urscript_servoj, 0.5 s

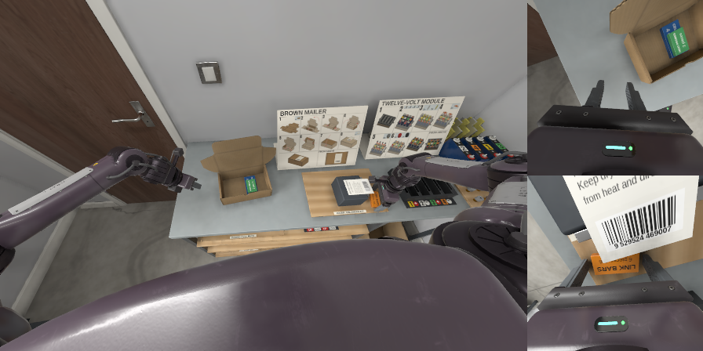R joints 56 71 -109 59 -39 13 18, 347 -599 22, 0 0 -100, 93 -36 0, 99. L joints 58 52 -78 95 -57 -19 90, 521 192 152, 26 -20 -94, -53 -85 4, 40. Torso joints 884. Base. Head -12 58. Camera 123 -16 780, 52 -11 -85, -21 -98 0
servoj([0.9860, 1.2311, -1.8969, 1.0342, -0.6894, 0.2338, 0.3183]) # right
rq_move(26) # right
servoj([1.0163, 0.9008, -1.3685, 1.6523, -0.9904, -0.3342, 1.5768]) # left
rq_move(163) # left
set_torso([0.884])
set_base([0.000, 0.000, 0.0000])
set_head([-0.2105, 1.0121])

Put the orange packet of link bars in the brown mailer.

servoj([0.9845, 1.2280, -1.8968, 1.0292, -0.6904, 0.2379, 0.3178]) # right
rq_move(49) # right
set_base([0.000, 0.000, -0.0004])
